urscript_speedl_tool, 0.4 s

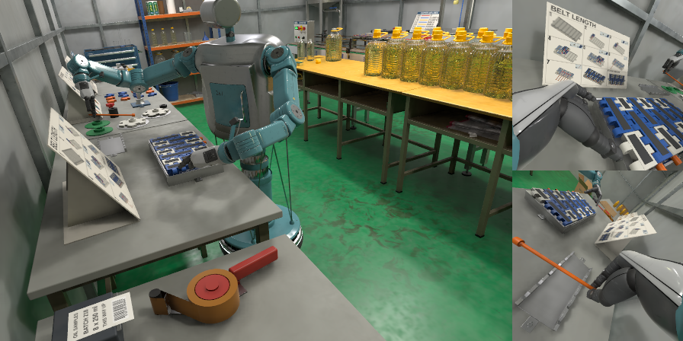R -728 371 1442, -3 100 -1, 42 1 -91, 0, tips 15 36 124, 16 53 126, 7 45 66. L -218 439 1007, -36 53 77, 91 -1 42, 72, tips 15 12 123, 15 -106 124, 6 -44 74. Base. Camera 1365, -3 43 90, 100 8 0

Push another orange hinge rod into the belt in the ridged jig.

speedl(in_tool([0.037, 0.200, -0.094, -0.01, -0.67, -0.01]), a=5) # right
rq_move(255) # right
set_thumb([0.000, 0.000, 0.000]) # right
set_index([0.000, 0.000, 0.000]) # right
set_middle([0.000, 0.000, 0.000]) # right
speedl(in_tool([0.000, 0.000, 0.000, 0.00, 0.00, 0.00]), a=5) # left
rq_move(65) # left
set_thumb([0.000, 0.000, 0.000]) # left
set_index([0.000, 0.000, 0.000]) # left
set_middle([0.000, 0.000, 0.000]) # left
set_base([0.000, 0.000, 0.000])
